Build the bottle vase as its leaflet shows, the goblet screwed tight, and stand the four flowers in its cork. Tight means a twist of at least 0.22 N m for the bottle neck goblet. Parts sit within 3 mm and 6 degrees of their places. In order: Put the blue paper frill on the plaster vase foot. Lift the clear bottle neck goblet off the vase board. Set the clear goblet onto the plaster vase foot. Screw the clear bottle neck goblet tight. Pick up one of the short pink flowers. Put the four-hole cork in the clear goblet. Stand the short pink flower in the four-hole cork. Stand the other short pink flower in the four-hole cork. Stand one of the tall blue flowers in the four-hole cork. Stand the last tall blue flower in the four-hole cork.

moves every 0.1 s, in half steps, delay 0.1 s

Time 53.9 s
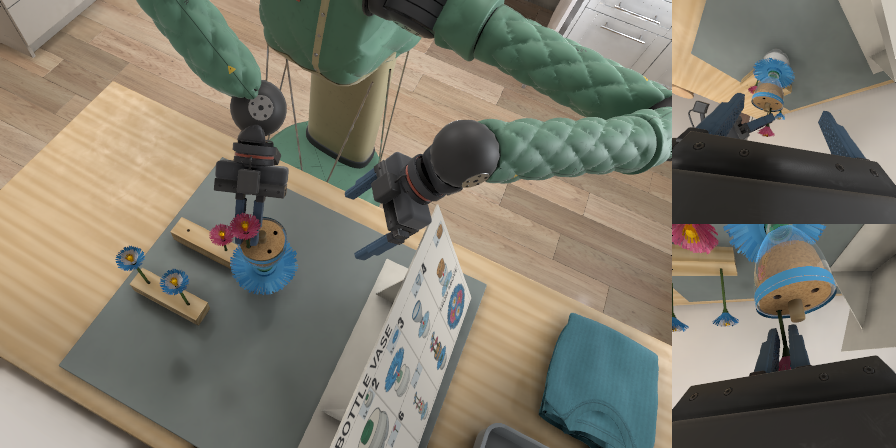C562 R477688340494563422600499492014e401586457 L520675344443582492513500401100e663661396

R500492510
R501480526
R502466540e501480520
R502460548e501474526
R498470552500496500500e491480526
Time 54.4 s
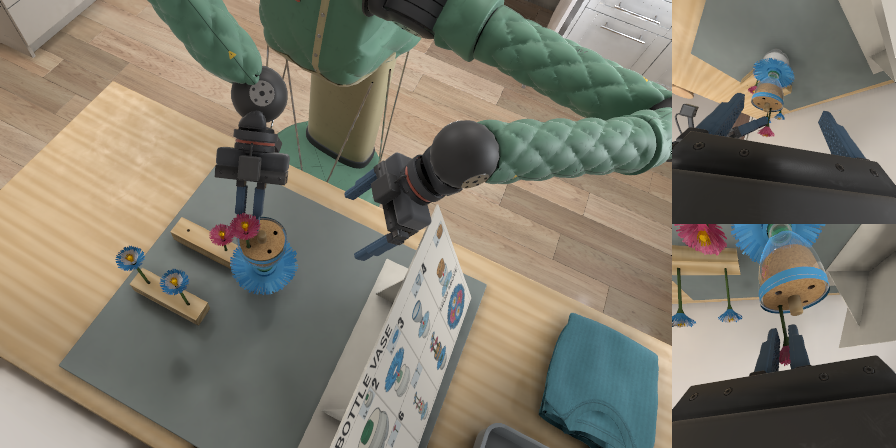C562 R477683346494562422600499492014e400582463 L520675344443582492513500401100e663661396

R482496555500492500500e467498523
R460528550502482500500e439524519
R446560542502468500500e413552516
R440580537502458500513e397572515
R443590533502456500500e402582510
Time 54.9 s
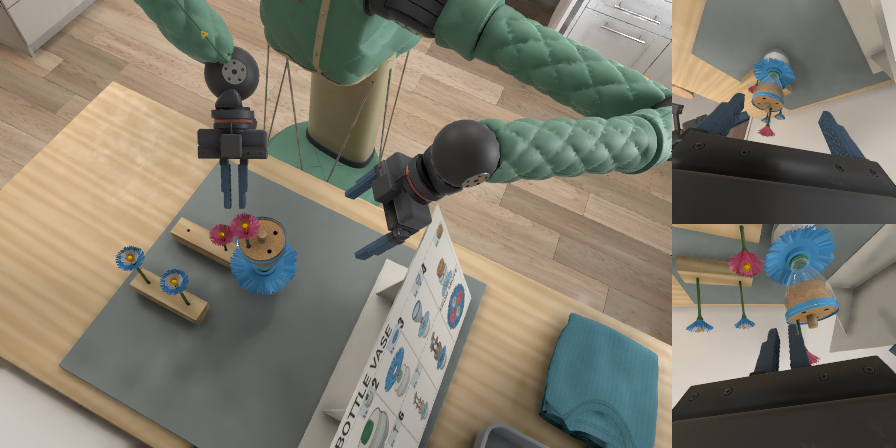C562 R469690357507563423600500509014e387584470 L520675344443582492513500401100e663661396

R451594528502456502500e414586504
R463600524502458502500e430588495
R477590519502466500500e451580486
R487574513500480500500e469568481
R494546506500492500500e485548481
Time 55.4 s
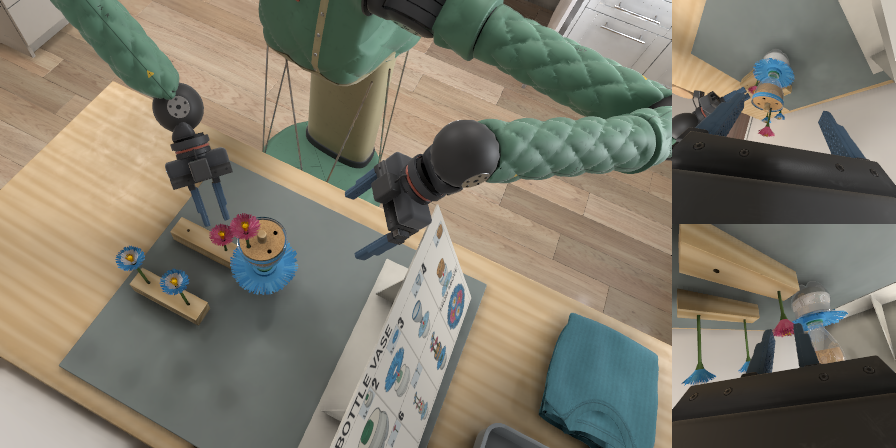C562 R459716363533564431590500543027e364608472 L520675343443582492513500401100e663662396

R498520504e497526484
Re503508488
hold
hold
R506510490
